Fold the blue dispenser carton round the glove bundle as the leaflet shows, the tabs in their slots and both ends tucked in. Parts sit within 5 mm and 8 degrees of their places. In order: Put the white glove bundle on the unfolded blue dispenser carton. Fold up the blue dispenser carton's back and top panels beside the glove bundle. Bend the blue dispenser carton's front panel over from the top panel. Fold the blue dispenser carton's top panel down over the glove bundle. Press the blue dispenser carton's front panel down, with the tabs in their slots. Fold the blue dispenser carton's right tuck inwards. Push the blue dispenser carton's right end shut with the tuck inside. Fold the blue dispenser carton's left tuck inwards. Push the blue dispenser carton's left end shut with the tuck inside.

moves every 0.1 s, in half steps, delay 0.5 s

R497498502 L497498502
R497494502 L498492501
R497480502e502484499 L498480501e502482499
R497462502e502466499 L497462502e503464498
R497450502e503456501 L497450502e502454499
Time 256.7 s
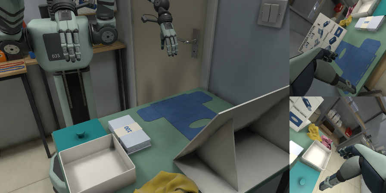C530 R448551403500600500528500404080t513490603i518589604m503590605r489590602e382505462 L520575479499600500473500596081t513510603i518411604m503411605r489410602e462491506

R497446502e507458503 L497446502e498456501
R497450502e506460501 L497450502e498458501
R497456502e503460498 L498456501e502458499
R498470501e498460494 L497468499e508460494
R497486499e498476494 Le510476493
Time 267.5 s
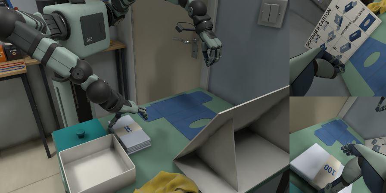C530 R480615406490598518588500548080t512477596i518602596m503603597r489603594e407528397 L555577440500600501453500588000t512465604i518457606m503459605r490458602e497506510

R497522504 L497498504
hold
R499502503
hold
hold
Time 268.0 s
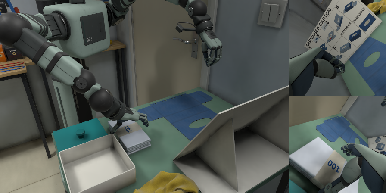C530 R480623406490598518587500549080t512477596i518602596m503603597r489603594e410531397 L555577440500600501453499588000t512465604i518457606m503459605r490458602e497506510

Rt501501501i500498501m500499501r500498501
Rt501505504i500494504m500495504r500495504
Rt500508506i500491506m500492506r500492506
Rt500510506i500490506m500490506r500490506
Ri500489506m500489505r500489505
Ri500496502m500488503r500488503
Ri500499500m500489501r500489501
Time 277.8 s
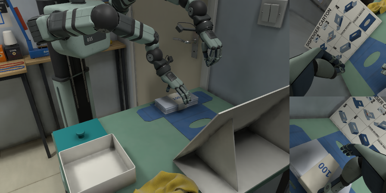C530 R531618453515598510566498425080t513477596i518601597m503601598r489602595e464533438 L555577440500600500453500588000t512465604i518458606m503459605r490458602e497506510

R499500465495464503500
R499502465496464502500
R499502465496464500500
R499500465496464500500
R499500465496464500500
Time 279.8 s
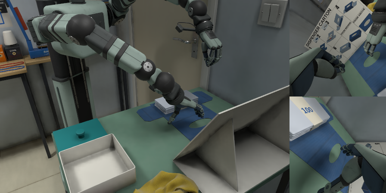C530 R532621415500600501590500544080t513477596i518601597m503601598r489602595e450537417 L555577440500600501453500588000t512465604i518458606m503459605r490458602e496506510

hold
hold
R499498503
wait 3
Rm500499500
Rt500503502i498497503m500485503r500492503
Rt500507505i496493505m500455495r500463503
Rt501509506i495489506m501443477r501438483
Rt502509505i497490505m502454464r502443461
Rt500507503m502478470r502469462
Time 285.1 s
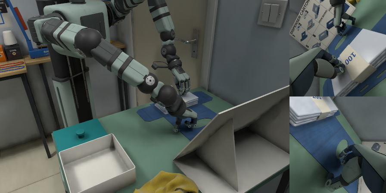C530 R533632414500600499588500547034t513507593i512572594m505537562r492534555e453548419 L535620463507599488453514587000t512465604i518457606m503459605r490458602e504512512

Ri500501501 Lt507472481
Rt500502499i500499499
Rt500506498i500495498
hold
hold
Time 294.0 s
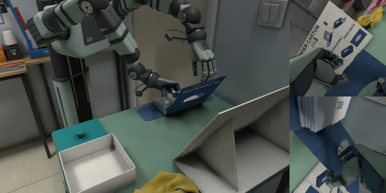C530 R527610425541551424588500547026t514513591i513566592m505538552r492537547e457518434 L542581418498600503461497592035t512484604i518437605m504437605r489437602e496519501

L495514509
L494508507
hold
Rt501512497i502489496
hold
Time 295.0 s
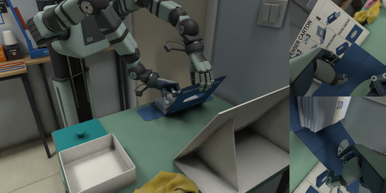C530 R527610425541551424588500547026t514513591i513566592m505538552r492537547e457518434 L541590418498600503461497592035t512484604i518437605m504437605r489437602e496521500

Lt500496500i500505500m500505500r500506500
Lt500496500i500505500m500505500r500506500
Lt500496500i500505500m500505500r500506500
Lt500496500i500505500m500505500r500506500
Lt500496500i500506500m500505500r500506500
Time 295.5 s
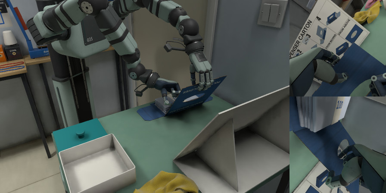C530 R527610425541551424588500547026t514513591i514566592m505538552r492537547e457518434 L541590418498600503461497592025t513480604i518443605m504443605r489443602e496521500

Lt500496500i500506500m500505500r500506500
Lt500496500i500506500m500505500r500505500
Lt500495500i500505500m500505500
Lt500495500i500502499m500504500
Lt500495498i499505498m500501499r500504500
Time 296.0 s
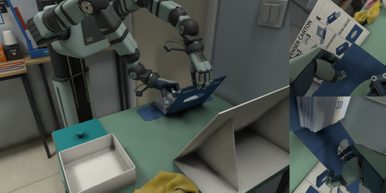C530 R527610425541551424588500547026t514513591i514566592m505538552r492537547e457518434 L541590418498600503461497592011t513475604i518451606m504450605r489452603e496521500

Lt501489496i499507497m500501498
Lt502484494i499508497m500502498
Lt502483494i499505498
hold
Lt501485495
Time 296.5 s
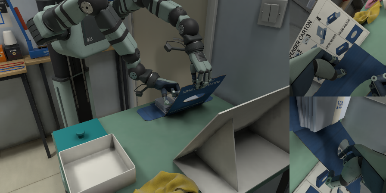C530 R527610425541551424588500547026t514513591i514566592m505538552r492537547e457518434 L541590418498600503461497592003t513472605i518456606m504457606r489458603e496521500

Li500504498r501502499
Rt501509498i501491497
Rt500503499i500497499
Rt500499500i500501500
Rt499499500 L499498503
Ri500502500
Rt500496501i500504501m500499504r500499503
Rt500494503i499506503m500498506r500499504
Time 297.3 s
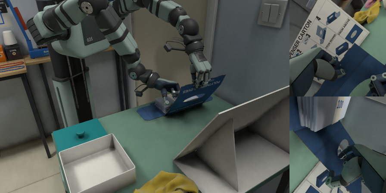C530 R527610425540551424588500547026t514513591i514566592m505538552r492537547e457518434 L541590418498600503461496592000t512471604i517459605m504459603r490461603e496521500

Rm500499507r500499504
R497498504m500500505r500499504
R494492510m500501504r500499504
R491486518
R483484526503502501500r500499502
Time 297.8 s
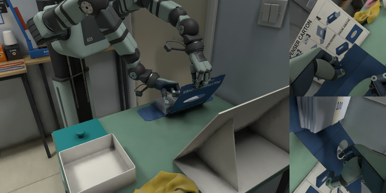C530 R527610425541551424588500547029t513511591i513568592m505537553r492536548e457518434 L541590418498600503461496592000t512471604i517459605m504459603r490461603e496521500

R475486527508504503500m500500501
R467488524516506506500
R460494519525510510500
R454498515530512512500e469486468 Li500503499
R453502513533512513500e466488465
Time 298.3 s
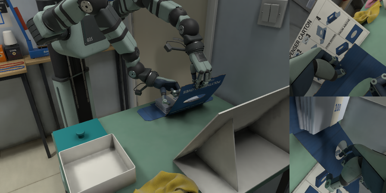C530 R526608427541551424588500547036t513506594i513573595m505537562r492534554e457517434 L541590418498600503461496592000t512471604i517459605m504459603r490461603e496521500

R451504512533514513500e466490465
R451502512533514513500
R451502512534514515500
R453504513534512515500
R455508512534512515500
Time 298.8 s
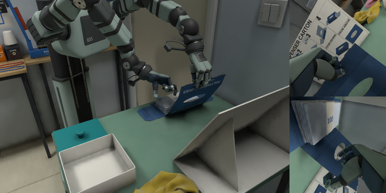C530 R517607432532566432591499541036t513506594i513573595m505537562r492534555e451513430 L541590419498600503461496592000t512471604i517459605m504459603r490461603e496521500

R457514512534514515500
R463524511533514513500
R467532509535514512500
R470536507533512513500
R473536508533512513500
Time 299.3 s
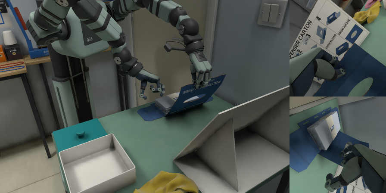C530 R504609436514587453596501530036t513506594i513573595m505537562r492534555e441509421 L541590418498600503461496592000t513470604i518459605m504459604r490460603e496521500

R477534508528512513500
R481526507522508509500 Lt502486495i499503498m500501499r500503498
R489514505513504505500
hold
hold
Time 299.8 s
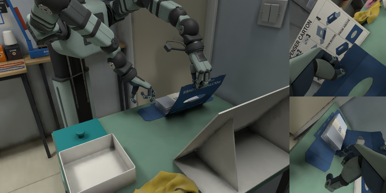C530 R494615438499598478598505519036t513506594i513573595m505537562r492534555e434514412 L541590418498600503461496592000t513470604i518459605m504459604r490460603e496521500

hold
hold
hold
Rt500499502i500502503m500500503r500500501
Rt501494507i501507508m499501517r500498511
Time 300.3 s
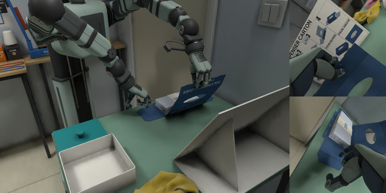C530 R489622440490599499599510514036t513506594i513573595m505537562r492534555e431519408 L541590418498600503461496592000t513470604i517459605m503459603r489461602e496521500

Rt500489509i504513509m499519535r499509533
Rt500486507i504512506m499546538r497539545
Rt500489502i504505502m499545524r498555534
Rt500494500i502502500m499532508r499542515
Rm500517500r500523501
Rr500510498
hold
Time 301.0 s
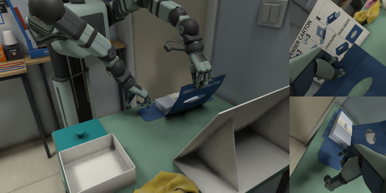C530 R489622440490599499599510514047t513500601i514582603m504538581r491532569e431519408 L541590418498600503461496592000t513470604i517459605m503459603r489461602e496521500

R499500503m500501500 Lt502482493i500505498m500502499
R501506502 Lt504473486i499511494m500505497r501504498
R502514499 Lt505468482i499514493m501506496r502505498
R504518498 Lt505467481m501508496
R504520498498502501500 Lt504467481i497514493r502505497
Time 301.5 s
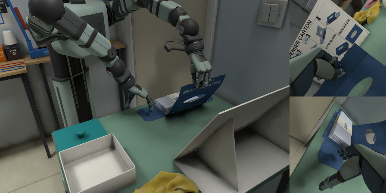C530 R489622440490599498599510514080t513489603i517589604m504588605r489587603e431519408 L541590418498600503461496592000t513470604i517459605m503459603r489461602e496521500

R502518499 Lt504468482i498516492m500509495r501507496
R500514500 L497496508500502500500t504469483m499510495
R500508500 L488488526500506500500
R498508501500500500500 L479480545497510499500
L472482562492512497500
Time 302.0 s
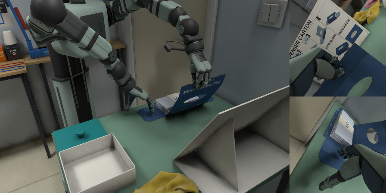C530 R490625440490599499598510514080t513489603i517589604m504589605r489590602e432521407 L541590418498600503461496592000t513468603i518459605m505459603r489460603e496521500

Rm499502500 L468492568486510493500i498517491m499510494r503504498e494426547
L467508571480504490500e504436556
L468524568474500488500e508456549
L473534559471500485500e512476534
Rm499502501 L478536548468500484500
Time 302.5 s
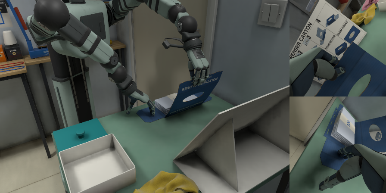C530 R491628439491600498599510513080t513489603i517589604m504588605r489590602e433524407 L538587423499600503465497594000t513467603i517458605m505460604r488462602e495514503

L483536539467500482500
L489532527467500482500
L499522512467500482500
Rm499503500 L505512497467500482500
L510506489467500482500
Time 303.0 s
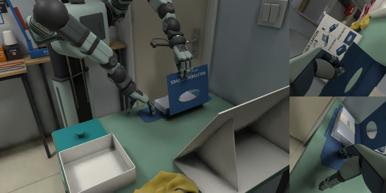C530 R491628439491600498599509513080t513489603i517589604m503589605r489590602e433524407 L530589438509598482471520593000t514467604i518458605m504461603r490463601e495498516

L510504484466500480500
Rm500504500 L511502481465500481500
L510502480465502481500t502469483i497517492r500502498
L512504479465502481500
L511508473465502483500e511604468
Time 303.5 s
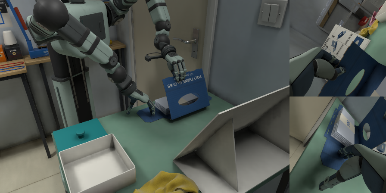C530 R491628439491600498599509513080t513489603i517589604m503589605r489590602e433524407 L528594442524585453476552582000t514467604i518458605m504461603r490463601e503505517

L516516464465500483500e520620486
L521524455465500481500
L522528454467500482500
L518526458473502484500
L509514478482500491500
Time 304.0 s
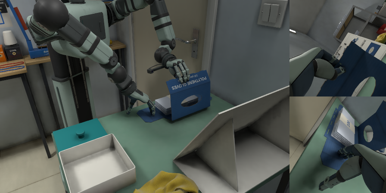C530 R491628439491600498599509513080t513489603i517589604m503589605r489590602e433524407 L531593437537562430487577562000t514467604i519458606m504460603r490462601e508523510

Rm500501500 L502504495
L498498501t501469483r501502499
hold
Rm500500501
hold
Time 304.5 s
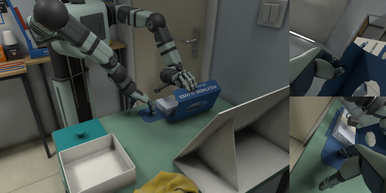C530 R491628439491600498599509513080t513489603i517589604m503591605r489590602e433524407 L537598425544534417500593538000t514467604i519458606m504460604r490462601e510553507

Rm500499501
L500498500
Lm501510493r500502499
hold
Rm500499500
hold
Rm500498501 L496494506505500502500t500483493i498509496m501505497r500501500
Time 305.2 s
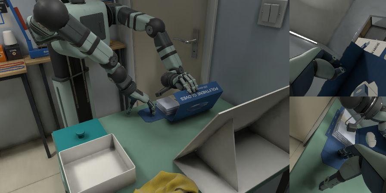C530 R491628439491600498599509513080t513489603i517589604m503591605r489590602e433524407 L538598424544531416501594535000t514467604i519458606m504460604r490461601e510556507

Rm500498501 L491486518512500506500t501500500i500501500m501500500r501500500
Rm500498501 L486476531520500510500t500501500i500499500m500499500r500499500
L483470539527498514500
Rm500498501 L484464536530498517500t499500499i500499500m500499499r500498500
L484462527532496520500m500499500r500498500
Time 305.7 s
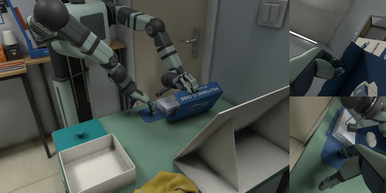C530 R491628439491600498599509513080t513489603i517589604m503591605r489590602e433524407 L538598424544532416500593535000t514467604i519458606m503460603r490461601e510556507

Rm500497501 L487464515531494523500t499503499i500493501m500495500r500494500
L491462504529494524500t499507500i500486500m500490502r500487501
L496460495529492524500t499512500i501479498m500487502r500485501
Rm500497501 L498460492529490524500t499512501i499486499m500486502r500490500
L499460489531490523500t500511500i499489499m500487500r500489500
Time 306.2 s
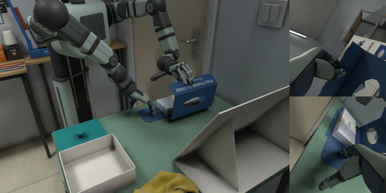C530 R491628439491600498599509513080t513489603i517589604m503591605r489590602e433524407 L534592432540554426490583555000t514471604i519458606m503459603r490460602e511533509

Rm500496502 L501464488531490523500t500510500i499492500m501488500r500488500
L504468480530490521500t500511500i500490500m501488500r500486500e478476495
L506480466530492521500t500511500i500489500m500488500r500488500
L510494451531494519500t500512500i500489500m500488500r500488500
L512508437533496518500t500511500i500489500m500489500r500488500
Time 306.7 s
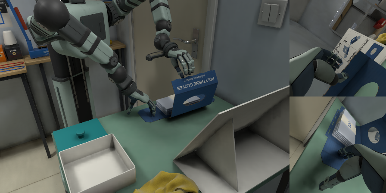C530 R491628439491600498599509513080t513489603i517589604m503590605r489590602e433524407 L531582432529579445470562573029t512483604i518440605m503443605r490444602e509508523

L511514435529498515500t500511499i500489500m500489500r500489500
Rm500496501 L510514442526500512500t500509499i500492500m500489500r500489500
L506510462518500509500i500494499m500491500r500491500
Rm500496500 L499502485i500495499
L500498500
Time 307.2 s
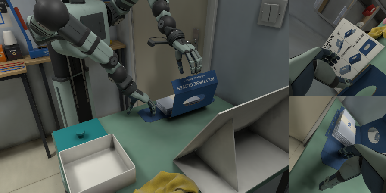C530 R491627439491600498599509513080t513489603i517589604m503590606r489590602e433524407 L533578423515595472456532584062t512499604i518425605m503425605r490425602e503503519

Lm500499500
hold
hold
L503520492503502501500
L507544481505502502500
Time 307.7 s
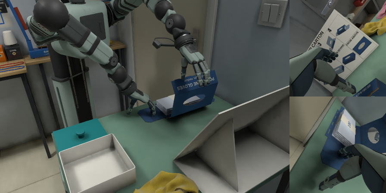C530 R491628439491600498599509513080t513489603i517589604m504590605r489590602e433524407 L534581412506599488453514587081t512510603i518412604m503411605r490410603e498514505

Rm500496502 L507564481508502503500
L504568489511502504500
Rm500496502 L494558510515502508500
L482542533520500510500
L475524554523500511500t501501500
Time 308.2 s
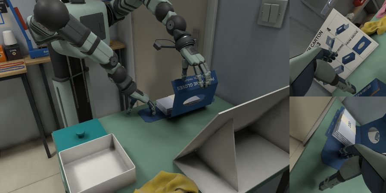C530 R491628439491600498599509513080t513489603i517589604m503590605r489590602e433524407 L535584411505599489454512588081t512510603i518411604m503411605r490410603e498516504

L469512566523500511500
L466510569526500512500
L467516566527500514500t501499500
L470530563529498515500
L472540558529498515500
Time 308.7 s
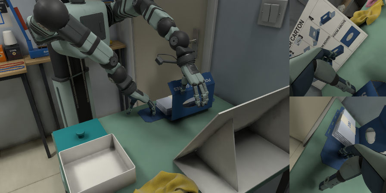C530 R491628439491600498599509513080t513489603i517589604m504590606r489590602e433524407 L533599413499600503455496589081t511510603i518411604m503411605r490410603e497529498

L474550552524500513500t501498501
Rm500496500 L483550548518500509500
L494546543505500502500
L500540538494500496500
L506528532486500493500
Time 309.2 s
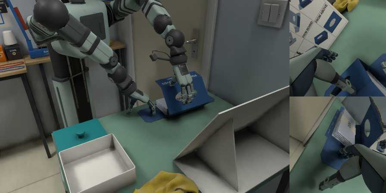C530 R491628439491600498599509513080t513489603i517589604m503590606r489590602e433524407 L525604431486595528456469585081t512512602i518411604m503411605r490410603e497521501

L513516527483500492500
Rm499495502 L518510525483500492500
L517506523486500493500e529498528
L514504520488500494500t499499500
L512502516491500495500
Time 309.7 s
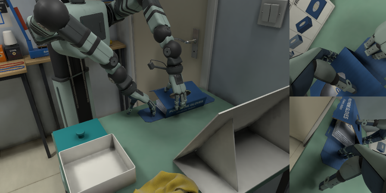C530 R491628439491600498599509513080t513489603i517589604m504590605r489590602e433524407 L522616442483593534458462582081t514510603i518411604m503411605r490410603e500522503

hold
Rm500496501 Lt499500500
hold
Lt499500500
R494504501m500496501 Lt499500500
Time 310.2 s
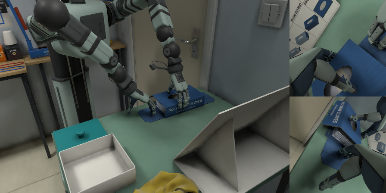C530 R491628439491600498599509513080t513489603i517589604m503589605r489590602e433524407 L526618447489597521456476586081t514510603i518411604m503411605r490410603e507519511

R493498499
R492488502
R485480516498498501500e493492499
R480478536497496495500m500501500e493492499
R467486560497494493500m500503499
R456492580496492491500m500504499
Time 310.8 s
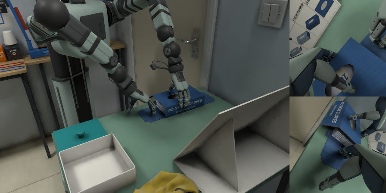C530 R491628439491600498599509513080t513489603i517589604m503590605r489590602e433524407 L527618448490597521456477587081t512510603i518411604m503411605r490410603e508519512

R452496591495488489500
R454498595495488489500 Lt501500500
R471502589494488492500
R494504580492490493500
R527508571493492494500e582508579
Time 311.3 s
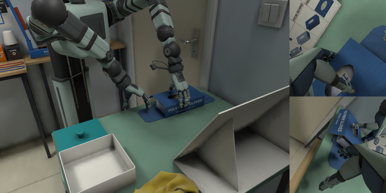C530 R485624448494600496598506516080t513489603i517589604m503588606r489590602e432521408 L526618447490597521456477587081t512511603i518411604m503411605r490410603e508519512

R554512563493492494500 Lt501499500
R575512555492492497500 L499500503
R580512548492494497500 L499500503499500498500t500499500
R574512540494494496500
R558510530495496498500 L498498501t500498501
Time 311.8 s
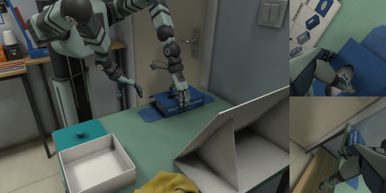C530 R478624470504599490596499526080t513489603i517589604m503590605r489590602e448522419 L527618448490597521456477587081t513511603i518411604m503411605r490410603e508519512

R537506507497498499500
R521506483 Lt500497501
R514506469
R511504468
R512502470
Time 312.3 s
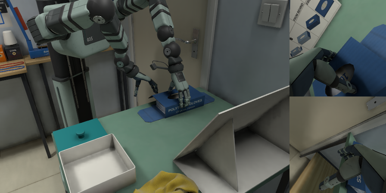C530 R497628484507599485595498532080t513489603i517589604m503590605r489590602e462525438 L527618448490597520455478587081t513510603i518411604m503411605r490410603e508518512

R512500474
R509498478 L498498501501500502500t499499500
R509496478 L496496502504500503500
R508498480e491508482 Lt499500499
R508498483 L498498501503500501500
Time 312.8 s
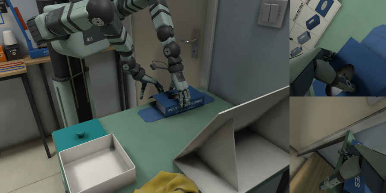C530 R503630479507598484595498533080t513489603i517589604m503590605r489590602e462526437 L527618448490597520456477587081t513508604i518411604m503411605r490410603e508518512

R505498487r498501500 L498496501503500501500t500503500i499502501
R503500492 L496496502505500502500
R500500496 L496496502
Lt500501500
Rr499501501 L499498503
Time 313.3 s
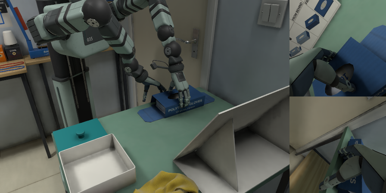C530 R506630473507598484594498533080t513489603i517589604m503590605r490589602e459527432 L527618448489597522456475586081t512507604i518410604m503411605r490410603e508518512

hold
hold
R499498503 L495498504497502499500
R502498504500502500500 L494500507495502498500i501502501
Rr498501499 L496500506492502497500
